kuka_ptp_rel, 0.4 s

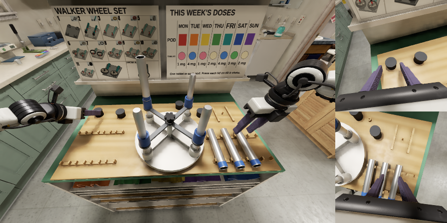R joints 98 72 -97 114 -89 81 37, 434 -328 102, 13 8 -99, 8 -99 -7, 50. L joints 88 71 -105 101 -123 33 40, 608 366 66, 71 -12 -70, -17 -99 0, 64. Torso joints 379. Base. Head -3 44. Camera 152 -4 492, 72 -3 -69, -5 -100 0

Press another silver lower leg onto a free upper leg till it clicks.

R: PTP_REL {A1 -1.99, A2 -3.04, A3 -1.79, A4 -5.32, A5 0.15, A6 3.68, A7 1.69}
L: PTP_REL {A1 0.01, A2 0.06, A3 0.02, A4 0.10, A5 -0.07, A6 0.03, A7 0.05}
